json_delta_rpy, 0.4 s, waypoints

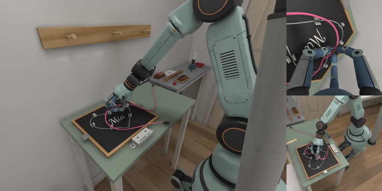R 483 120 865, 44 42 -79, 83 14 54, 15, tips 0 -17 145, 13 8 145, -13 7 145. Base. Camera -10 448 1271, 56 -66 -50, -75 -66 3

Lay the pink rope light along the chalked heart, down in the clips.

{"arm": {"position": {"x": 1.5, "y": 1.7, "z": -1.7}, "grip": 0.09, "thumb": {"thumb_x": 0.0, "thumb_y": 1.9, "thumb_z": 0.9}, "index": {"index_x": -1.0, "index_y": -1.1, "index_z": 1.9}, "middle": {"middle_x": 2.0, "middle_y": -1.2, "middle_z": 1.9}}, "base": {"forward": -0.1, "left": -0.1, "turn_left": 0.0}}
